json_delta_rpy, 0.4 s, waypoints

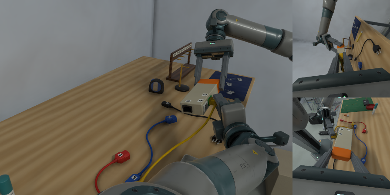R 479 -462 177, -4 69 -72, 95 -19 -24, 74. L 443 -358 177, 27 -96 -1, -27 -6 -96, 16. Camera 474 272 478, 26 -85 -45, -95 -31 4

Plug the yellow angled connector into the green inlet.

{"right": {"position": {"x": -7.5, "y": 3.6, "z": 2.3}, "rotation": {"roll": 1.9, "pitch": 0.7, "yaw": 5.1}, "grip": 0.47}, "left": {"position": {"x": 12.2, "y": -2.1, "z": -2.1}, "rotation": {"roll": 0.4, "pitch": 0.2, "yaw": 1.2}, "grip": 0.00}}
